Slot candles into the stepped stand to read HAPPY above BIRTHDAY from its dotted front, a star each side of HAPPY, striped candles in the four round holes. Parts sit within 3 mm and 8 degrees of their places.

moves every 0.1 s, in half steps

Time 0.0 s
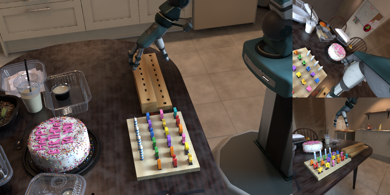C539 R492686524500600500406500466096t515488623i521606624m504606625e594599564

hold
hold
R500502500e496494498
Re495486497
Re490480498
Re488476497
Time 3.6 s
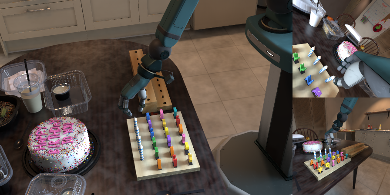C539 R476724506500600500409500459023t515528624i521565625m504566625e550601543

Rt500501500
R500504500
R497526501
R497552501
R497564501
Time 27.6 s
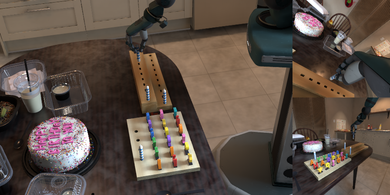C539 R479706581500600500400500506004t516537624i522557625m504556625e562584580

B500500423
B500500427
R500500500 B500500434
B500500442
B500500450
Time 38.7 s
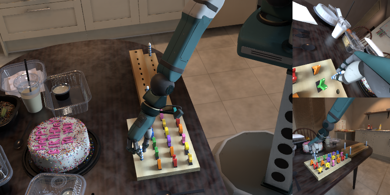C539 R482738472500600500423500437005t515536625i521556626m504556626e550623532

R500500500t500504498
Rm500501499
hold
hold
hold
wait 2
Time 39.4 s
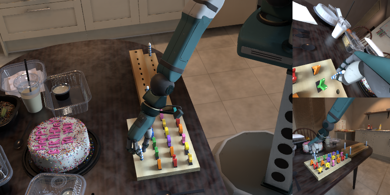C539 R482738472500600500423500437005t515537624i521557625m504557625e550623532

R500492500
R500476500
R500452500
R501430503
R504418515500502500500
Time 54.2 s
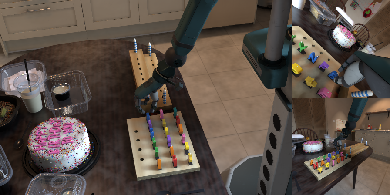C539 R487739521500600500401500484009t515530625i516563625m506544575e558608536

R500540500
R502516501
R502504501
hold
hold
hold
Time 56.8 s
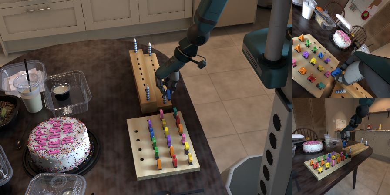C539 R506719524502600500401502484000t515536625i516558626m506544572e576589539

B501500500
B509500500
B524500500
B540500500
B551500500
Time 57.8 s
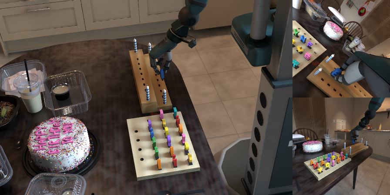C539 R501719556502600500401502484000t515536625i516558626m506544572e571589570

hold
hold
R499500502
hold
hold
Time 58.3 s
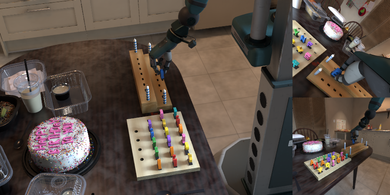C539 R501719555502600500401502484000t515536625i516558626m506544572e571589570

hold
hold
R502530496498500504500
R503560493497502507500
R503578495
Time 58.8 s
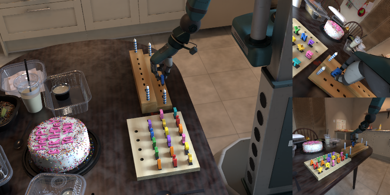C539 R501724555500600499401500485000t515536625i516558626m506544572e566592569

R502572496498500504500
R503548499
R500520500
R500504500
R500500500
hold
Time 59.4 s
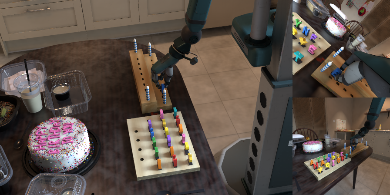C539 R502735554498600499401498485000t515536625i516558626m506544572e559600568

hold
hold
R500506500
R501512503
R501514503
R502514501
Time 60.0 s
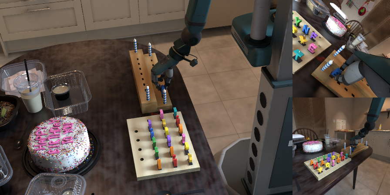C539 R502737554498600499401498485000t515536625i516558626m506544572e558601568

R500518500
R500522500
R500520500
R500512500
R500506500
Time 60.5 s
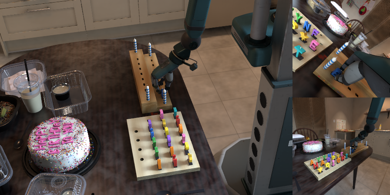C539 R501742554498600499401498485000t515536625i516558626m506544572e555605567

R502502501
hold
hold
Rt501501499i500499499
Rt500501500i500499500
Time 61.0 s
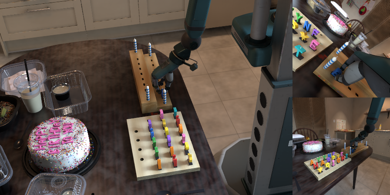C539 R502742554498600499401498485000t515535624i516558626m506544572e555605567

Rt500499500i500501500
Rt500497500i500503500
Rt500495500i500505500
Rt500494500i499506500m500500501
Rt500496500i499504500m500500502
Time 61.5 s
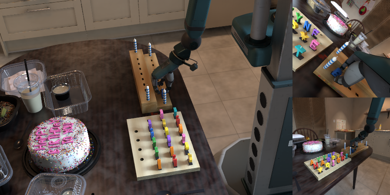C539 R502742554498600499401498485007t515531624i516562626m506544572e555605567

hold
R500496500
R500478500m500500501
R502456501
R505432503
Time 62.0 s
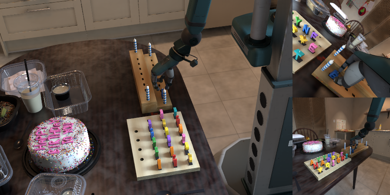C539 R502737554498600499401498485009t515529624i515564626m506544574e558602568

R514422504
R524440509501500498500
R533466513503500495500
R524488509
hold
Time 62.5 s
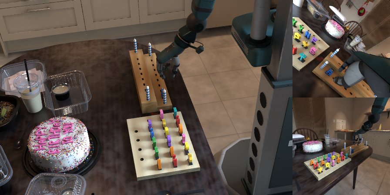C539 R508725557500600500401500485010t515529624i515564626m506544574e568591570

R502500501
hold
hold
B494500500
B483500500
B469500500
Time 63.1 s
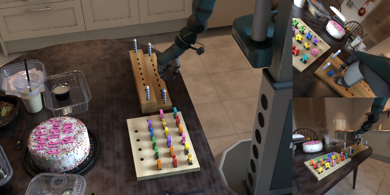C539 R508725553500600500401500485010t515529624i515564626m506544574e569591567

B458500501
B448500501
B441500501
B435500500
B432500501
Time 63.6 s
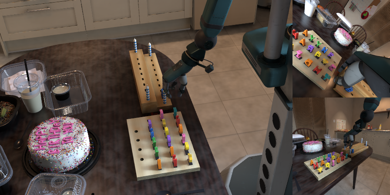C539 R513725523500600500401500485010t515529624i515564626m506544574e573591540

B433500501
B436500501
B440500501
B447500501
B457500501
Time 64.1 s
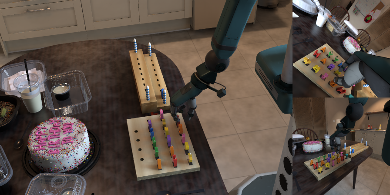C539 R518725492500600500401500484010t515529624i515564626m506544574e578591508

B469500500
B482500500
hold
hold
hold
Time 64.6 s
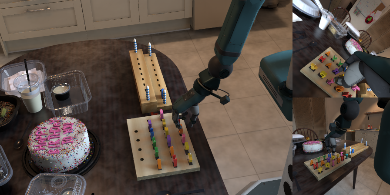C539 R519725486500600500401500484010t515529624i515564626m506544574e579591500

hold
hold
hold
R498516508502500501500
R497534516
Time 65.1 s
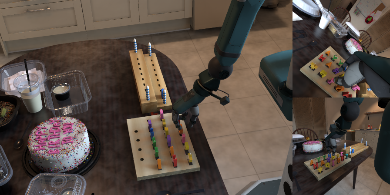C539 R519727487500600501401500484010t515529624i515564626m506544574e578591500

R496556518504500502500
R497566516
R499564511
R500550504
R500528500500500500500
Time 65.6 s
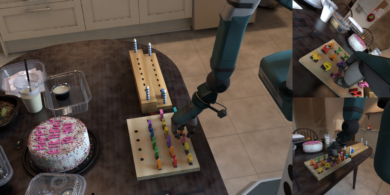C539 R518742490500600502401500484010t515529624i515564626m506544574e568603500

R500512500
hold
hold
R500500500
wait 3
R504500502t500505500i501494500
hold
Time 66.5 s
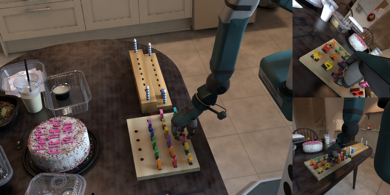C539 R518743490500600502401500484009t515529624i515564626m506544574e566604500

Ri501494500
Rt500504500i501494500
Rt500504500i501494500
R501496503t500504500i500496500
R501486503t500501499i500497498m500500499
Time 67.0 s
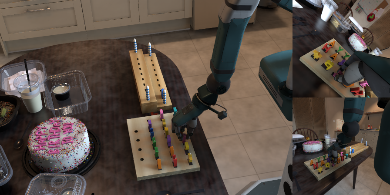C539 R518742490500600502401500484001t515535625i516557627m506544574e567604500

R502472501i500497498m500500498
R503454499
R498436499m500500498
R489422499501500498500
R479416497
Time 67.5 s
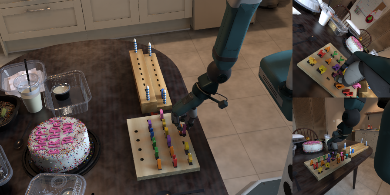C539 R518729490500600502401500484001t515534624i516556625m506544572e576594501

R473428496501500498500
R471448495500500496500
R481474498
R492490498
hold
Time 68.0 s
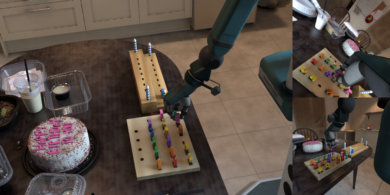C539 R512718489502600502401502484001t515534624i516556625m506544572e582588502

R500500500
hold
hold
B503500500
B511500500
B522500500
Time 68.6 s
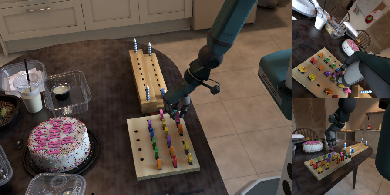C539 R512718492502600503401502484001t515534624i516556625m506544572e582588503

B534500500
B546500500
B555500501
B562500501
B566500501
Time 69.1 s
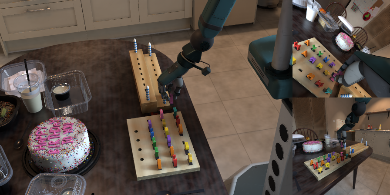C539 R508718515502600502401502484001t515534624i516556625m506544572e578588527

B568500501
B568500501
B566500501
B561500500
B554500500
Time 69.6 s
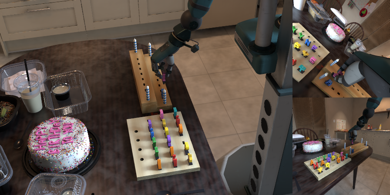C539 R503718548502600502401502484001t515534624i516556625m506544572e573588561

B545500500
B534500500
B523500500
hold
hold
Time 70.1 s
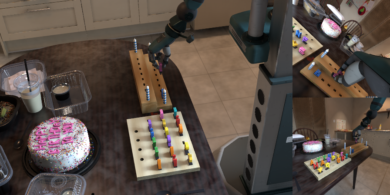C539 R500718564502600502401502484001t515534624i516556625m506544572e570588576

hold
hold
hold
hold
hold
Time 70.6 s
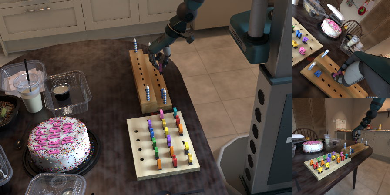C539 R500718563502600502401502484001t515534624i516556625m506544572e570588576

R498530499500500496500
R496562498501502494500
R496580498
R496572498499500497500
R500546500
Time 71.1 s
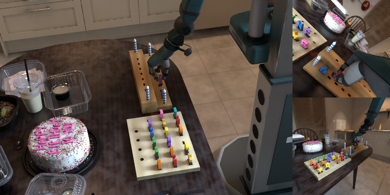C539 R500733563506600502401506485001t515534624i516556625m506544572e560597575

R500520500500500500500
hold
hold
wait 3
R503506499
R504512497
